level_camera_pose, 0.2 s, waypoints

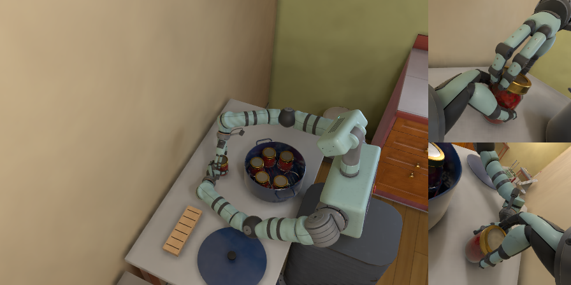R -21 1411 1095, 0 100 0, -41 0 -91, 77, tips 13 -5 105, 18 84 105, 3 84 105. L -21 1465 1095, 76 35 55, 59 0 -81, 59, tips 13 -5 105, 18 -76 105, 3 -77 105. Base. Camera 2345, -3 76 65, 100 4 0
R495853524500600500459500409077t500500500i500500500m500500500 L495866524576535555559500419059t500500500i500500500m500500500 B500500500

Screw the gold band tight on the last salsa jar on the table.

R495853523500600500486500401077t500499500 L495866524576535555559500419044t501476498i500517499m500507499
